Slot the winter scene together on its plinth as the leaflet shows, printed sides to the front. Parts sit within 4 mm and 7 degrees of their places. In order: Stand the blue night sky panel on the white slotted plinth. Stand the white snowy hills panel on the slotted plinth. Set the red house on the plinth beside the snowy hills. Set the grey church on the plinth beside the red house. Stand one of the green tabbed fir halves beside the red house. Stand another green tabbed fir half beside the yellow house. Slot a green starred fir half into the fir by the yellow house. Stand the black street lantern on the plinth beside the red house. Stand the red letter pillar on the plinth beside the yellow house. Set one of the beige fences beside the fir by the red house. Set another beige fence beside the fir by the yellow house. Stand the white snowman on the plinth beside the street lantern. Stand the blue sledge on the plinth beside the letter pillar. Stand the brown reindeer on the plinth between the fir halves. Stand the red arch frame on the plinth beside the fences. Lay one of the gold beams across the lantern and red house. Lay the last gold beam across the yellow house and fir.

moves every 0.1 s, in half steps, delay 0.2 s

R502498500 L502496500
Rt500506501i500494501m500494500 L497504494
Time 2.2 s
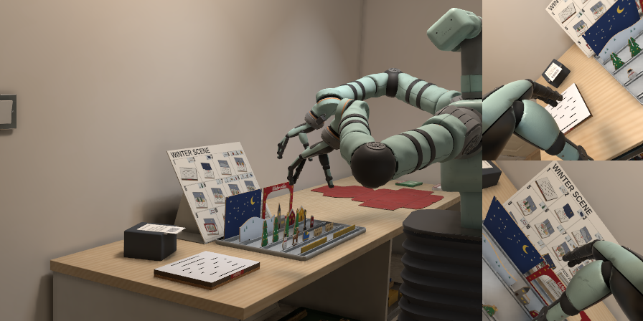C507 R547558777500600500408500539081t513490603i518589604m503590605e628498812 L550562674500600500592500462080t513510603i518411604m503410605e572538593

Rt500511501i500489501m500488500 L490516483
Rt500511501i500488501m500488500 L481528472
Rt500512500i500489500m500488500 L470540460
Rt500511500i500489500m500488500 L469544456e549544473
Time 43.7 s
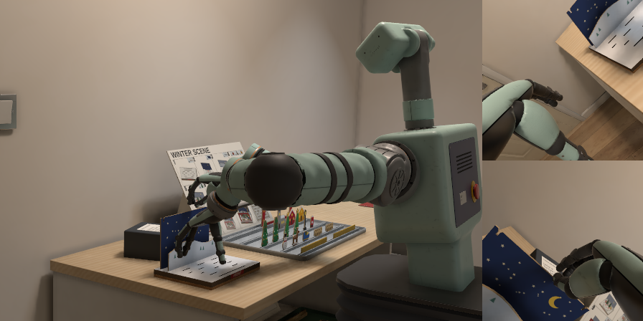C507 R479578680467593518424463553008t517545599i518566606m504566605e565567707 L486591597501600500586499449080t513510603i518411604m503410605e518536512

R500494607498500504500e539480565
R504496607495500506500e542484559
R508496606495500506500e546488556
R512494606495500506500e549488550
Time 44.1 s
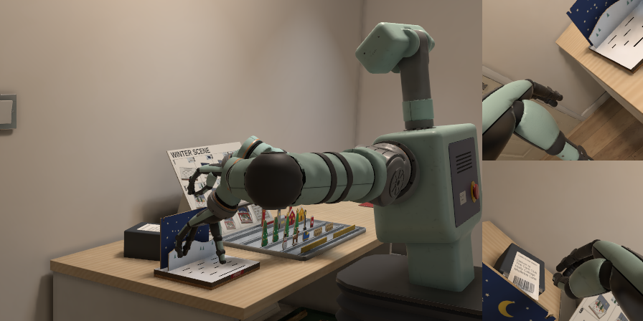C507 R478577703465592515425463554008t517545599i518566606m504566605e574563721 L486591597501600500586499449080t513510603i518411604m503410605e518535512

R518496607493500505500e551490546
R524496605493500507500e555490545
R530496604493500507500
R534494605493500507500
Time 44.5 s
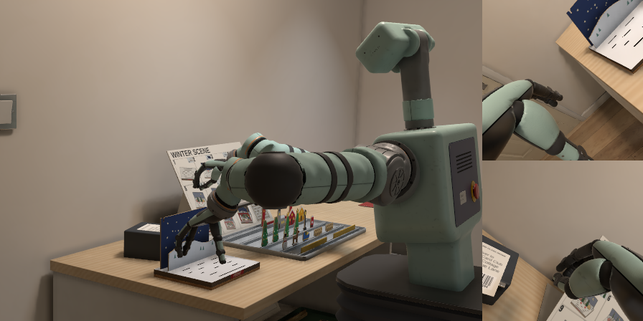C507 R481577726461591511426462556008t517545599i518566606m504566605e585560732 L486591597501600500586499449080t513510603i518411604m503410605e518535512

R543498601491500507500
R547496598491500507500
R554496595493500507500
R558496589493500507500e565482528
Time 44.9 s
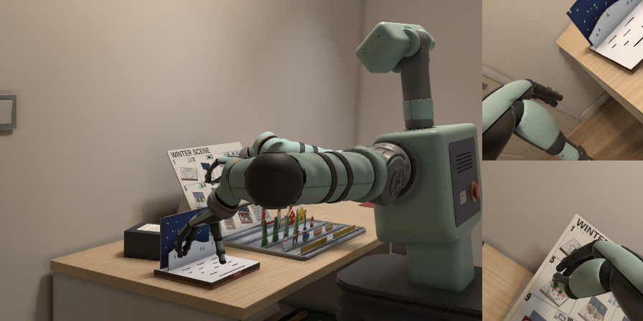C507 R489576748456590505428462558008t517545599i518566606m504566605e599558740 L486591597501600500586499449080t513510603i518411604m503410605e518535512

R565496586491500507500
R569496584491500507500
R574496579493500507500
R578496573493500507500
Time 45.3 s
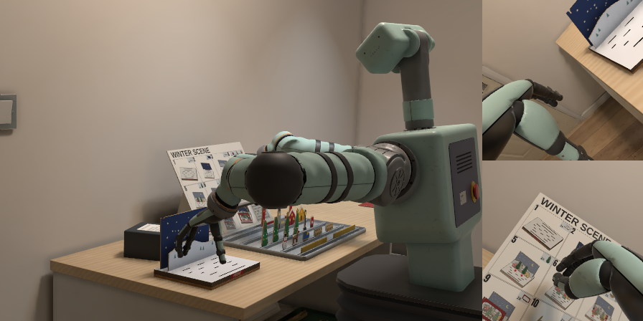C507 R502576767452588500430461560008t517545599i518566606m504566605e614554745 L486590597501600500586499449080t513510603i518411604m503410605e518535512

R583496570493500507500
R585498564493500505500
R588502560494500503500
R588508556494500503500
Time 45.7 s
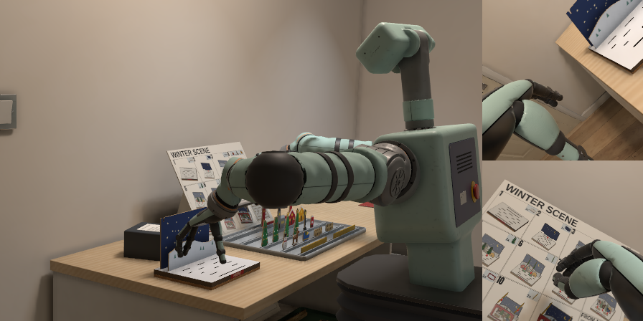C507 R520576783447585495432461562008t517545599i518566606m504566605e629549747 L486590597501600500586499449080t513510603i518411604m503410605e518535512

R587524550496500504500
R584542542496500504500
R580556537
R575564533498498502500
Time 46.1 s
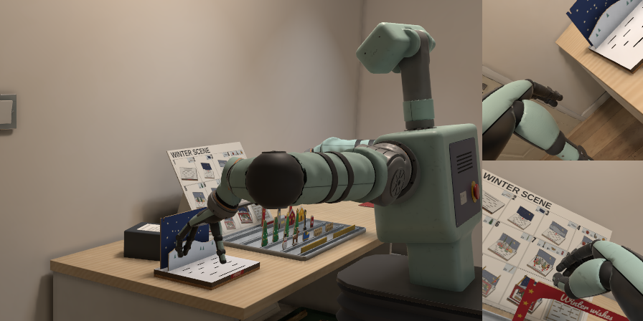C507 R539581794445583492433462563008t517545599i518566606m504566605e642549746 L486590597501600500586499449080t513510603i518411604m503410605e518535512

R560566525
R543564515500500502500
R521552506
R508536501
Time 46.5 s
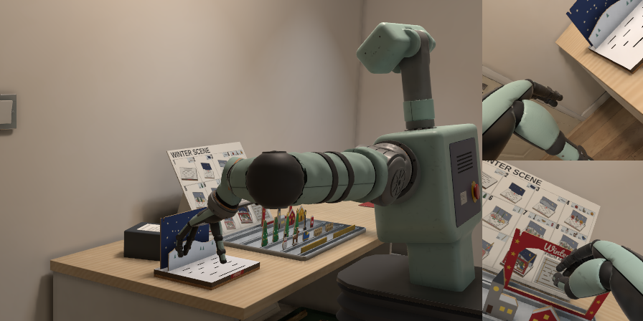C507 R551594800444582491433461563008t517545599i518566606m504566605e646558743 L486590597501600500586499449080t513510603i518411604m503410605e518535512

R502516498
hold
R500496498
hold
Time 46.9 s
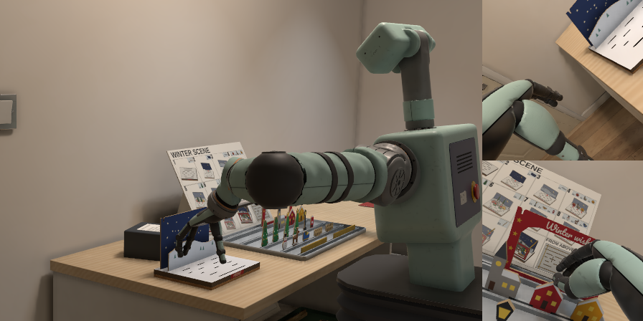C507 R553601801443582491433461563008t517545599i518566606m504566605e646565741 L486590597501600500586499449080t513510603i518411604m503410605e518535512

hold
hold
R500496496
R498496496
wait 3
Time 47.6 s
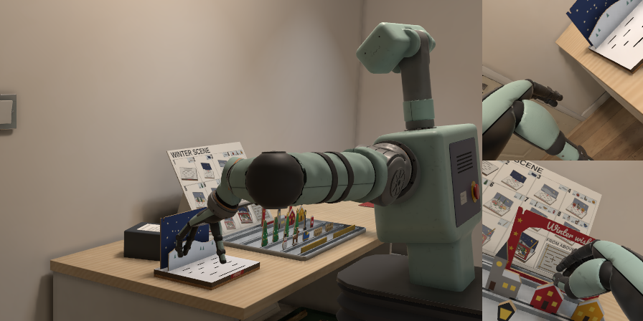C507 R553601801444582491433461563008t517545599i518566606m504566605e646565741 L486590597501600500586499449080t513510603i518411604m503410605e518536512

R500502498
R498510500498498500500
R500520500
R500528498500500500500
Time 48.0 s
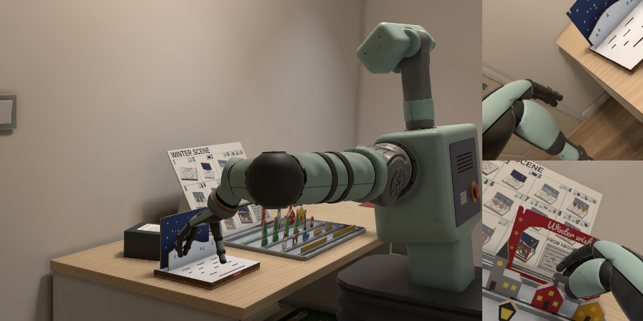C507 R552603801444582490433462563008t517545599i518566606m504566605e644566741 L486590597501600500586499449080t513510603i518411604m503410605e518536512

R502530498
R502528498
R502516498
hold
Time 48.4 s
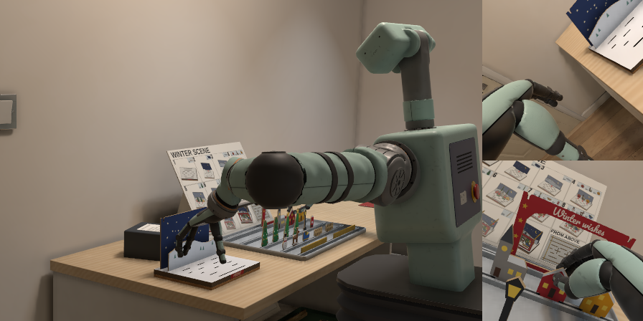C507 R552610801444582490433462563008t517545599i518566606m504566605e642572739 L486590597501600500586499449080t513510603i518411604m503410605e518535512

hold
hold
Rt501506497i500496500m500498500
hold
Rt501505497m500498500
